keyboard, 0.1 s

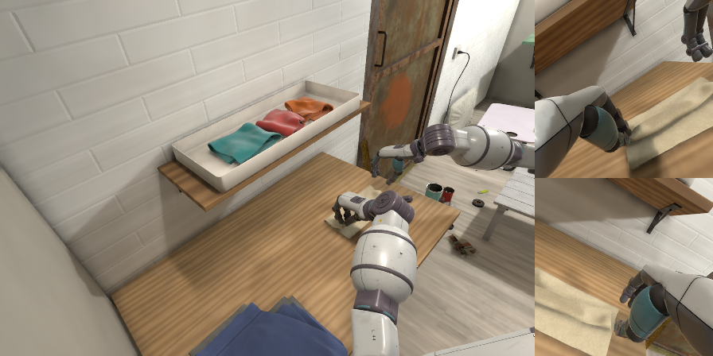R 367 746 909, -17 98 4, -62 -14 77, 38, tips 21 29 153, 30 87 155, 5 87 154. L 193 782 737, -15 96 23, 61 27 -75, 0, tips 18 -47 154, 30 -58 153, 7 -65 155. Base. Camera 844, -7 61 79, 99 11 0

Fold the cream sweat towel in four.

L> d1 f3 s2 i1 j1
